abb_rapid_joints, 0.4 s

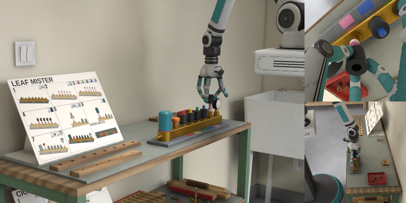R joints 31 36 118 0 26 -21, 446 -234 150, 0 0 -100, 98 -19 0, 26, tips 0 -19 146, 90 -29 145, 13 18 146, -12 17 146, -96 -31 143. Torso joints 859. Camera -163 1670 441, 42 -89 -16, -90 -43 1
MoveAbsJ [31.3,36.0,118.2,0.2,25.7,-20.6], vmax, fine, tool0;
g_MoveTo 25.6;
Set_thumb [0.0,-18.9,145.7];
Set_index [89.9,-29.4,145.0];
Set_middle [13.2,17.9,146.3];
Set_ring [-12.5,17.2,146.2];
Set_little [-96.0,-31.3,142.6];
Set_torso [859.2];

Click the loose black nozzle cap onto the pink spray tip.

MoveAbsJ [31.3,37.6,118.0,0.1,24.3,-20.5], vmax, fine, tool0;
g_MoveTo 10.5;
Set_thumb [0.0,1.1,133.3];
Set_index [89.2,-29.3,145.3];
Set_middle [-0.2,0.7,134.3];
Set_ring [1.5,2.2,135.2];
Set_little [-99.2,-32.2,140.0];
